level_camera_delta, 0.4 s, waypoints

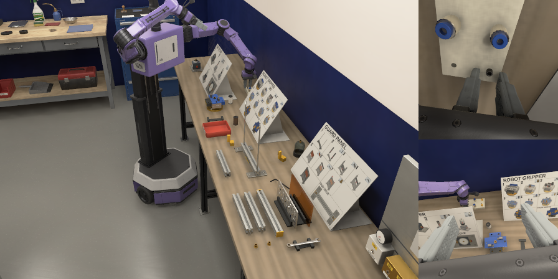R -49 578 2099, 79 57 23, 28 0 -96, 94. L 258 1101 2408, -4 98 19, -98 0 -18, 26. Base. Camera 1138, -1 54 84, 100 2 0

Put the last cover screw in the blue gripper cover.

R500500500 L501500499500499500474 B500500500
